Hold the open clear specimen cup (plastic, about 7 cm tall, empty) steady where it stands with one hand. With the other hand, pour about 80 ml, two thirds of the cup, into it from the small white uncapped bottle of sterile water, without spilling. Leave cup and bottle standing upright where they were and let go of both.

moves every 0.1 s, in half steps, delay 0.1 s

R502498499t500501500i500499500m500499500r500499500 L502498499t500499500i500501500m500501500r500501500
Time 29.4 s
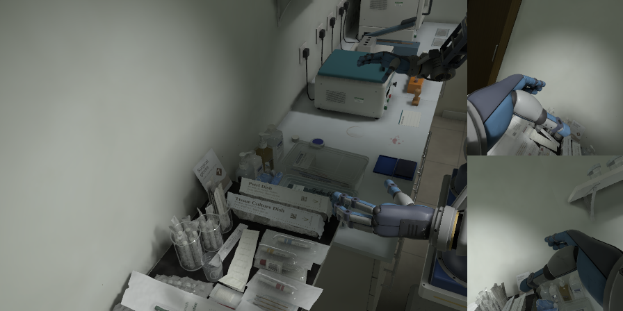C537 R587647532414512451450468580080t513490603i518589604m503590605r489590602e648590484 L536617372465518592594509534080t513510603i518411604m503411605r489410602e620587400

R497504503500498497500t500505501i500495501m500495500r500495500 L496506501t500496501i500505501m500505500r500505500
R488512507499496493500t500504501i500493501 L487516506497502500500t500495501i500506501r500505500
R476522514497494487500t500506501m500495500r500495500 L474530513494502499500t500495501m500505500r500505500
R467530519495490481500t500503501i500499500m500499500r500496500 L465540518493504498500t500494501i500503500m500500501
R458538524496488475500t500507501i500498500m500499500 L455550521492504496500t500490501i500505501m500501500
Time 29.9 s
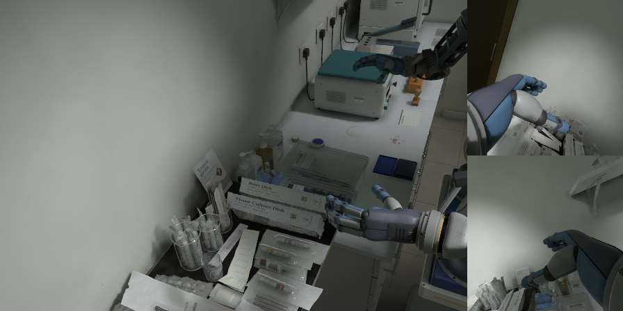C537 R582652535418519446443475578074t513496605i518582605m503584605r490583602e646591488 L531624375467522592594510532074t513504605i518418605m503416605r490416602e617587398

R450546525497488471500t500501500i500501500 L446558525491504495500t499500500i500499500m500501500
R446548525499490470500t500504500i500497500m500498500 L445562527489504496500t500503500i500498500
R445546527501490469500t500509501i500494501m500496500 L445562527489506496500t500505499
R443544525503490469500t500498500i500501500m500499500 L445564527489506496500m500501500
R442542524506492469500t500496499i500502500m500499500 L443564528489504496500
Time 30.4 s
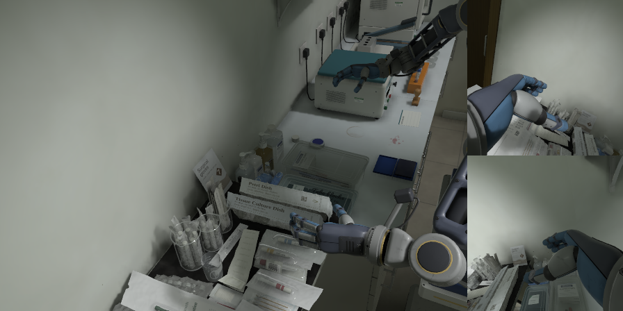C537 R567665542433541438430494571064t513503606i518578606m503581605r490582602e638596498 L515642383473532591596509526074t513504605i518417606m503417605r490417602e604589392

R442540524508494468500 L443562528489504496500
R441536522511494468500 L445562527490506498500
R439532521512494470500 L443562525490506498500
R438530519515494470500 L443562525489504496500
R435528519519496472500 L445562527489504496500
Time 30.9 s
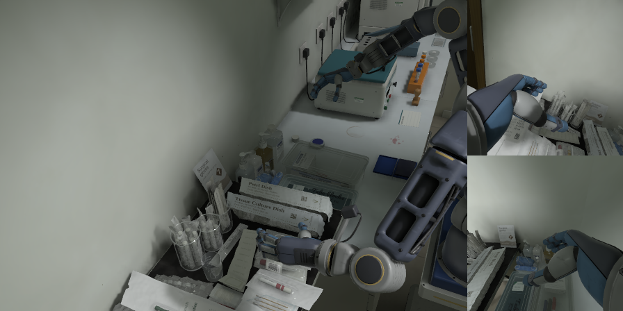C537 R550677548453564439426509566071t513498604i518581606m503581605r490582602e627601503 L499660390479542588598507520074t513504604i518417606m503417605r490417602e587594387

R434524517521496475500 L443562528489504496500
R432524514522496477500 L443562528489504496500
R429524514524496478500 L445562527489504496500
R425526509525496480500 L445562527489506496500
R423530506529496482500 L443562528489506496500
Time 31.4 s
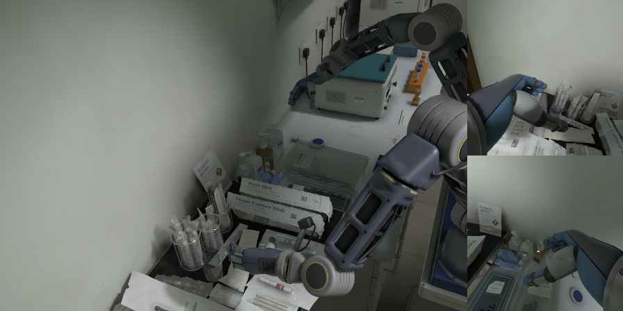C537 R533684553470582452425511565071t513498604i518581606m503581605r490582602e615606504 L485676397484551585599505515074t513504604i518417606m503417605r490417602e573601386

R420536503530496486500 L443562528490504498500
R418542497531494491500 L445562527490504498500
R418548491531494493500 L443562528489504496500
R420554487529496495500 L443562528489504496500
R429554485526496497500 L447558527492504496500
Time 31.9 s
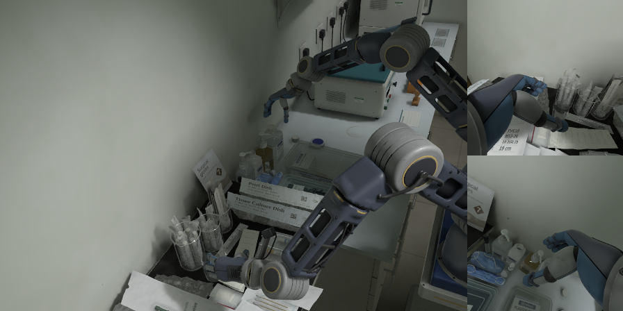C537 R510697553482595476423501563071t513498604i518581606m503581605r490582602e596617500 L468695405491560580599503510074t513504604i518417606m503417605r490417602e557613387

R439550482523494500500 L453552525492504496500
R448544483520496499500 L459544520490504498500
R456538484516496500500 L465538518493504498500
R467530485513496503500 L473530514496502498500
R476522489510498502500 L480522511496500498500
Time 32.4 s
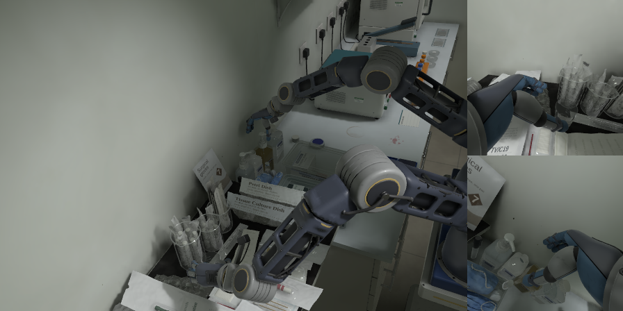C537 R495710549484599494420491559071t513498604i518581606m503581605r490582602e583629496 L456708411496566575600500505074t513504604i518417606m503417605r490417602e545626390

R485512491506498501500 L489512506497500500500
hold
hold
L502496499
hold
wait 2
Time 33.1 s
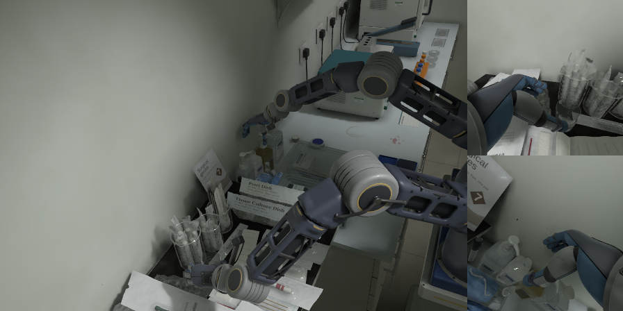C537 R492712548484599497419488558071t513498604i518581606m503581605r490582602e581632495 L454711412496567574600500505074t513504604i518417606m503417605r490417602e542630391

R504496499 L504496499
L504494499
R503496500
hold
hold
R497510503 L503504503
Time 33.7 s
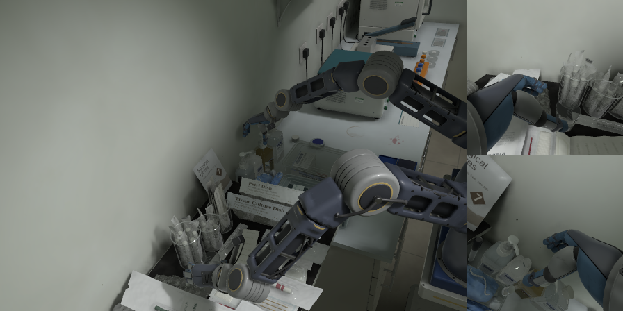C537 R492712548484599497419488558071t513498604i518581606m503581605r490582602e581631495 L454710412496567574600500505074t513504604i518417606m503417605r490417602e543629391

R493522508501502502500 L502510509
R489532512501504502500 L503516516
R488540514 L504520517
R486552514498504501500 L504524520
R488560514 L500526523
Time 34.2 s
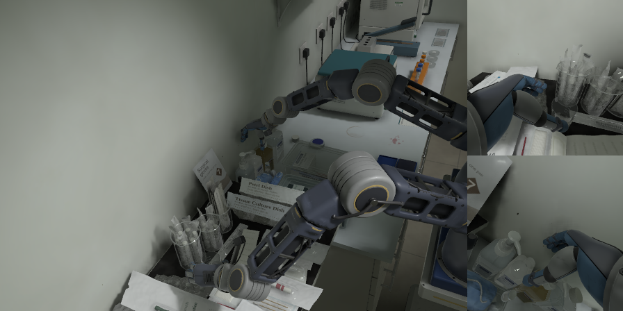C537 R488722551483598497421488560071t513498604i518581606m503581605r490582602e577641497 L454716416496567574600500505074t513504604i518417606m503417605r490417602e541632392

R493564508 L500528526
R498560504 L500526523
R500552500 L501524520
R501544502 L501520517
R503534500 L501516514
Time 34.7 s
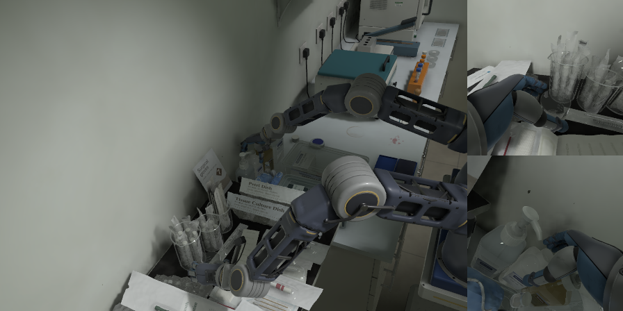C537 R487739553483598497421488560071t513498604i518581606m503581605r490582602e574652502 L454723422496567574600500505074t513504604i518417606m503417605r490417602e538636394

R503526500 L502512512
R502518499 L502508509
R502510499 L502504506
R502504499
hold
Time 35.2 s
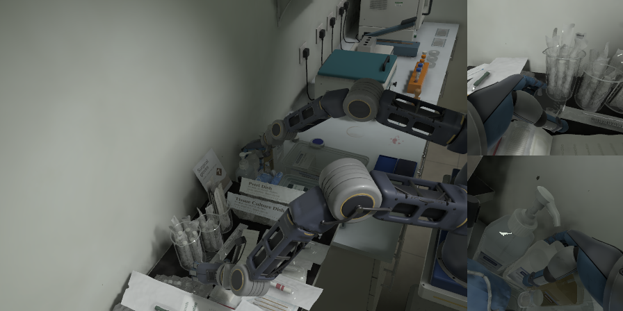C537 R487744552483598497421488560071t513498604i518581606m503581605r490582602e574655504 L454726424496567574600500505074t513504604i518417606m503417605r490417602e537638395

hold
Rt500507500i500496500m500494500r500494500 Lt500493500i500505500m500506500r500506500
Rt500513500i500490500m500488500r500488500 Lt500487500i500511500m500512500r500512500
Rt500512500i500490500m500488500r500488500 Lt500487500i500510500m500512500r500512500
Rt500499500i500490500m500488500r500488500 Lt500488500i500510500m500512500r500512500
Rt500501500i500502500m500500499r500499500 Lt500495500i500510500m500505500r500505500
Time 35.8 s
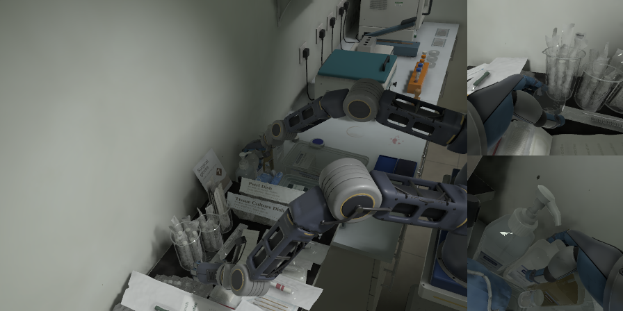C537 R487744552483598497421488560054t513506604i518573606m503572605r490572602e574655504 L454726424496567574600500505053t513494604i518427606m503428606r490427602e537638395

R503498500t500509500i500501500m500501500r500500499 Li500499500m500500499
R503498500t500517500i500498500m500501500r500500499 Lt500490499i500500499m500501499
Rt500518499i500494500m500497500r500499500 Lt501484498i500503499m500503499
L501498502i500506500r500502500
Ri500493499m500495499 Lt500485499i500509500m500508499
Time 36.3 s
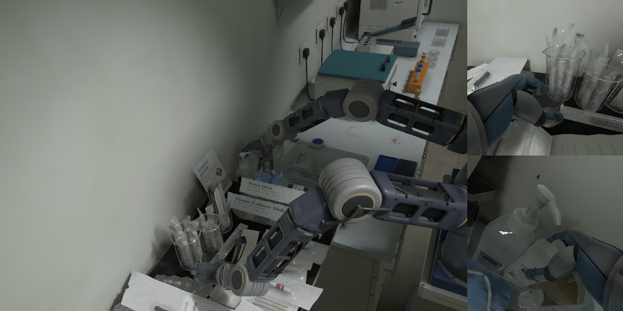C537 R487744553483598497421488560052t514508605i518572606m503572605r489571602e574655504 L454726424496567574600500505049t513490604i518429605m503428605r490431602e537638395

Rt499514498 Lr500503500
L502498499
Lt500485498r500503500
R503496500t500517498i500492500m500494499
R503486500t500519498i500490500r501497500
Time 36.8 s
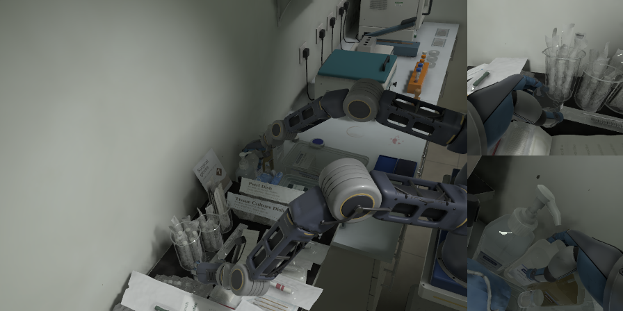C537 R487744553483598497421488560051t513508604i518572605m503571605r489571602e574655504 L454726425496567574600500505047t513490605i518430606m503430605r489433602e537638395

R504474502502502499500t500520497
R504458502t500522497i499488499m501492499
R504444502r500497500
R504426502
R506414501
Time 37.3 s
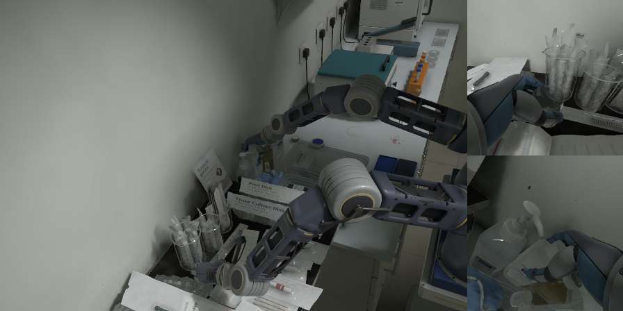C537 R488736553483599498422488561050t513508605i517571605m504571605r490571602e574650501 L454726424496567574600500505047t513490605i518430606m503430605r489433602e537638395

R506408498
R511412494e510450471
R534436478500498500500e525436480
R560464462e545422495
R578484463500498500500e562424517
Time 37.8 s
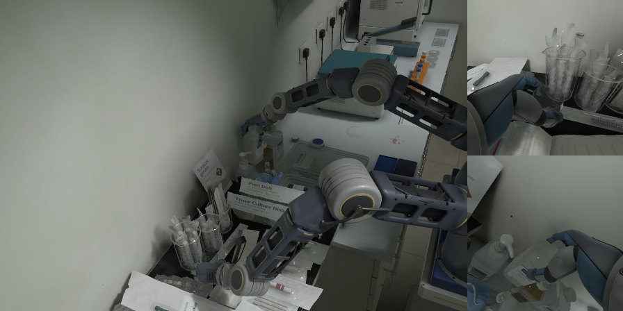C537 R491715551483599498421488560050t513508605i517571605m504571605r490570602e579634495 L454726424496567574600500505047t513490605i518430606m503430605r489433602e537638395

R584494471500496500500
R588498491500496500500
R588496511499494498500
R588496524499494498500 L503498500
R586496531500494500500 Lt499485498r501503499
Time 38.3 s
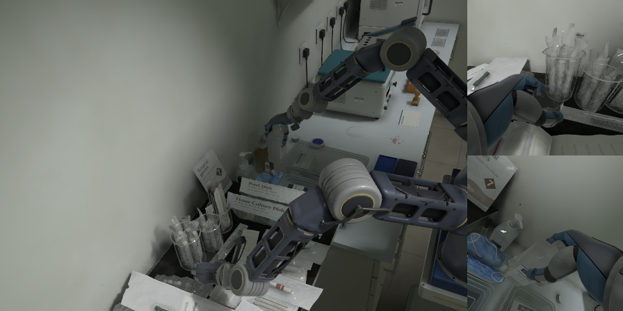C537 R514713547483599498419488558050t513508605i517571605m504571605r490570602e600618506 L454726424496567574600500505047t513490605i518430606m503430605r489433602e537638395

R582496532
R576496531498496501500
R567498526498496501500 L502498499
R557502523500496500500
R540510514
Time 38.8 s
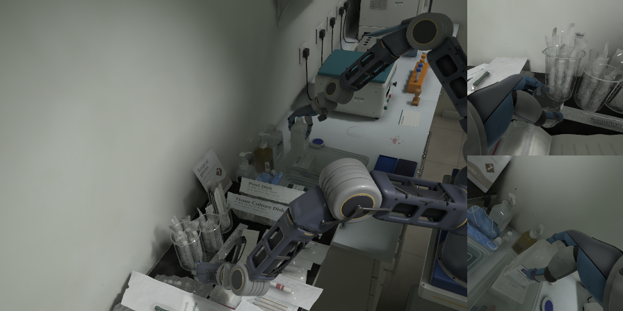C537 R535713555483598497417487554050t513508605i517571605m504571605r490570602e621616520 L454726424496567574600500505047t513490605i518430606m503430605r490433602e537638395

R525518508
R513520503497500500500
R506512501
R503504500500500500500
hold
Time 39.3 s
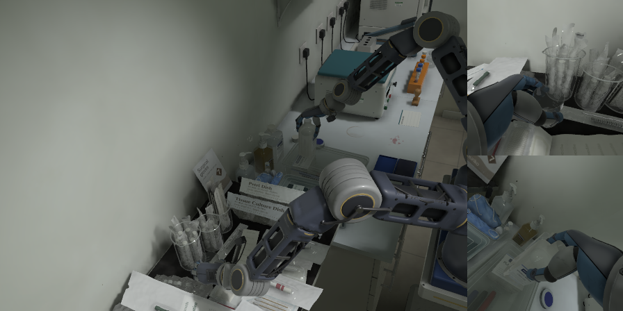C537 R541717557483599496416488553050t513508605i517571605m504571605r490571602e627619526 L454726424496567574600500505047t513490605i518430606m503430605r490433602e537638395

hold
hold
R502500499
R502504499
R502506499
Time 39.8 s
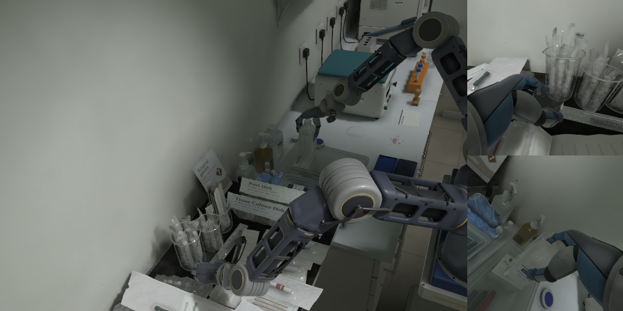C537 R541718557483599496416488553050t513508605i517571605m504571605r490571602e627619526 L454726424496567574600500505047t513490605i518430606m503430605r490433602e537638395

R502506499
R502506499
R502506499
R503496500
hold
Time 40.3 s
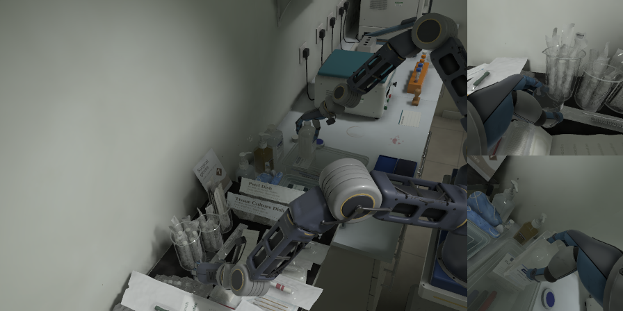C537 R540720557483599496416488553050t513508605i517571605m504571605r490570602e627621527 L454726424496567574600500505047t513490605i518430606m503430605r490433602e537638395

hold
hold
hold
hold
R502498499t500513499i500494500m500495500r500498500
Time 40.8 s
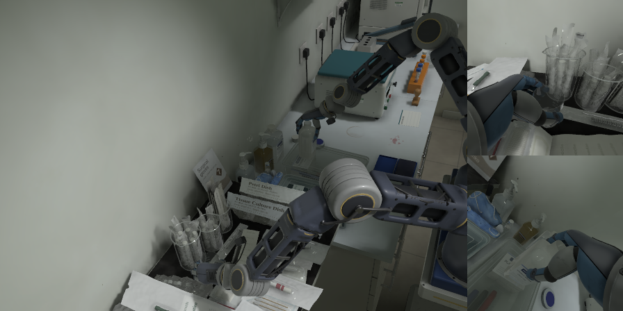C537 R541719557483599496416488553050t513508605i517571605m504571605r490570602e627620527 L454726424496567574600500505047t513490605i518430606m503430605r490433602e537638395

Rt500502500i500499500m500499500r500499500
Rt500498500i500502500m500502500r500502500
Rt500497500i500504500m500504500r500504500
Rt500493500i500508500m500508500r500508500
Rt500490500i500510500m500510500r500509500
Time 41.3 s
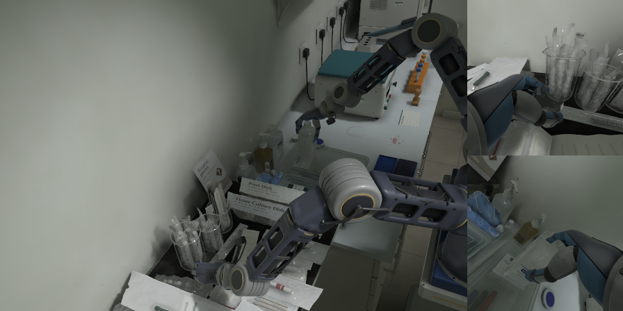C537 R541719557483599496416488553057t513505605i517574605m504574605r489573602e627620527 L454726424496567574600500505047t513490605i518430606m503430605r490433602e537638395

Rt500493500i500506500m500506500
Rt500498500i500501500
hold
hold
R503498500493498503500
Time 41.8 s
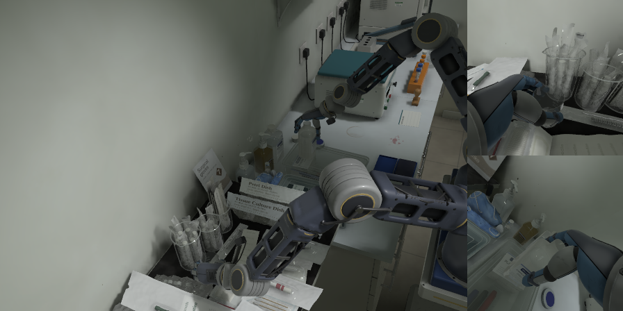C537 R541719557483599496416488553071t513497605i517581606m504581605r489581602e627620527 L454726424496567574600500505047t513490605i518430606m503430605r490433602e537638395

R504500502484498505500
R504502505478498508500
R504500505473498511500
R505500506469498512500
R505502506466498512500
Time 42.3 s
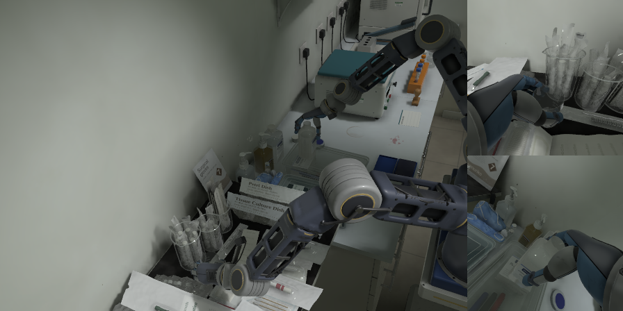C537 R541720557478595480416492553071t513497605i517581606m504581605r489581602e633626533 L454726424496567574600500505047t513490605i518430606m503430605r490433602e537638395

R504504505464498513500
R504504505464498513500 Lm501506500r499502500
R504504505466498515500
R504508505467498516500
R503510503467498519500
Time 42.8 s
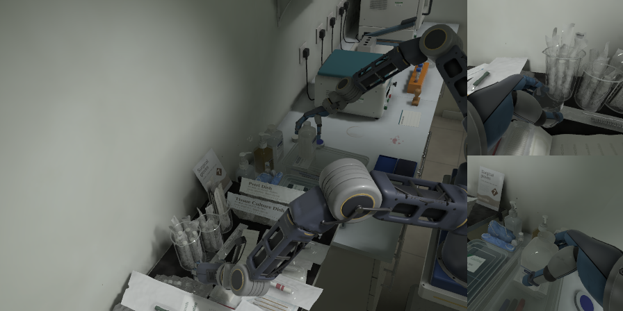C537 R541721558466578448415499553071t513497605i517581606m504581605r489581602e643643544 L454726424496567574600500505047t513490605i518430606m504430606r489433602e537638395

R504512502468500521500
R504514502469500519500
R503516500469500519500
R503516500468500521500
R504516502468500521500
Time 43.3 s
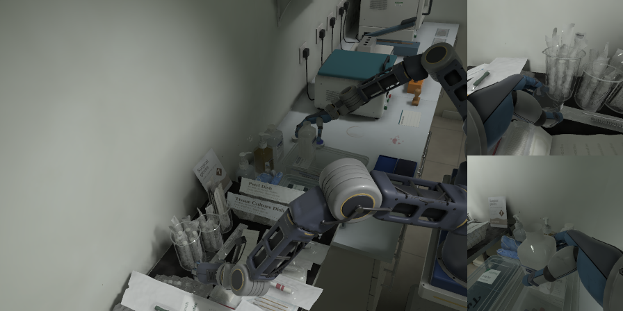C537 R541724558455551427415500553071t513497605i517581606m504581605r489581602e649663551 L454726424496567574600500505047t512490605i518430606m504430606r489433602e537638395

R503516500468500521500
R500516500469500519500
R502516499471500518500
R502514499471500518500
R503512500474500516500
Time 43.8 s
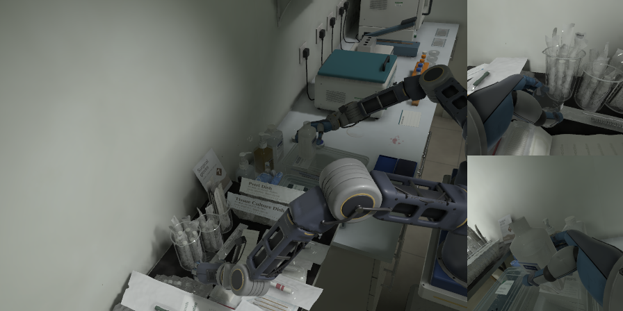C537 R541728558449522417415500553071t513497605i517581606m504581605r489581602e651679552 L454726424496567574600500505047t512490605i518430606m504430606r489433602e537638395

R502510499479500512500
R500506497483500511500
R500506497486500508500
hold
R502498499498500501500
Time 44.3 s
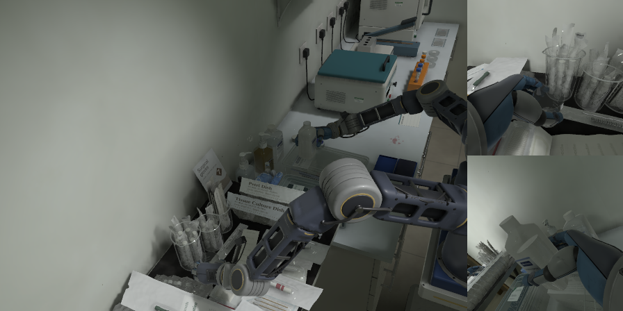C537 R541730558447499415415500553071t513497605i517581606m504581605r489581602e650692551 L454726424496567574600500505047t512490605i518430606m504430606r489433602e537638395

hold
Rt500511500i500489500m500489500r500489500
hold
Rt500510500i500490500m500488500r500489500
Rt500509500i500503500r500495500
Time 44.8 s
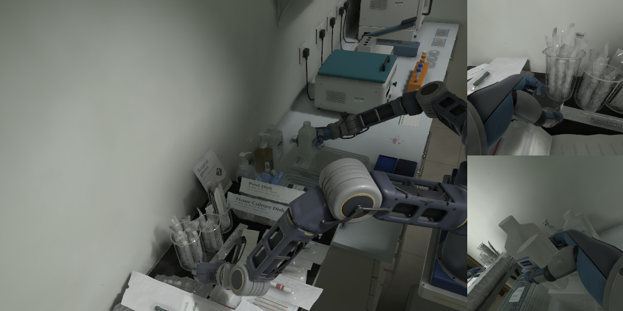C537 R541730558447499415415500553055t513505605i517573606m504574606r489573602e650692551 L454726424496567574600500505047t512490605i518430606m504430606r489433602e537638395

Rt500503500i500500499m500500499r500500499
Rt500512499i500495499m500499499r500499500 Li499507500m500506499r501503500
Rt501520498i500489500m500496499r500498500
Rt501521497i500489500m500494499r500497500
Rt500522497i500487499m500491499
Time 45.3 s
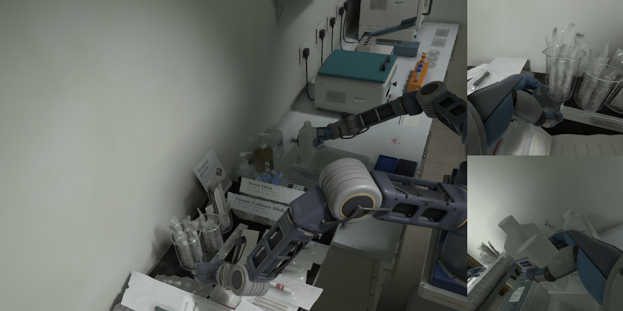C537 R541730558447499415415500553051t513508605i518571605m504572605r489571602e650692551 L454726424496567574600500505047t512490605i518430606m504430606r489433602e537638395

Rr500496500
hold
hold
hold
hold
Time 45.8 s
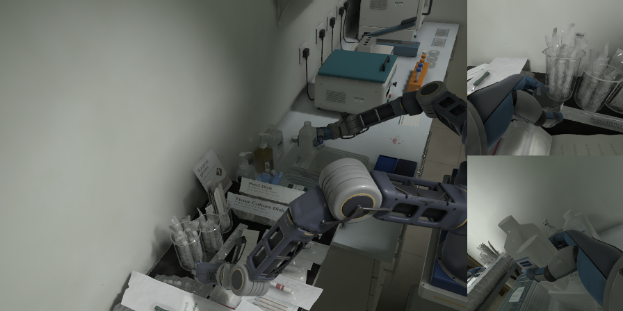C537 R541730558447499415415500553050t513508605i518570605m504570605r489571602e650692551 L454726424496567574600500505047t512490605i517430606m504430606r490433602e537638395

R500486500
R500470500
R498450494
R493438482
R483436457503498497500
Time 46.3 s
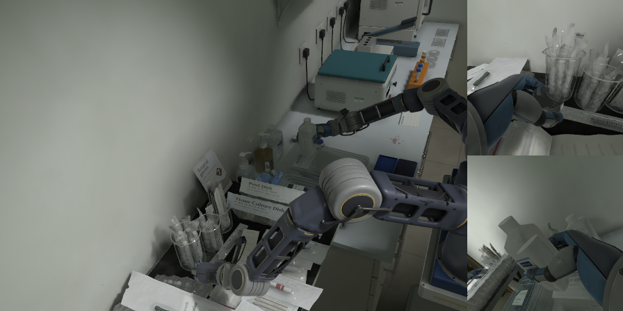C537 R541723557447499415415500553050t512508605i518570605m503571605r489571602e652686552 L454726424496567574600500505047t512490605i517430606m504430606r490433602e537638395

R473438432505496493500
R469446417507496492500
R467452414508496494500
R465454412509496492500 L502498499
R465454412508496491500
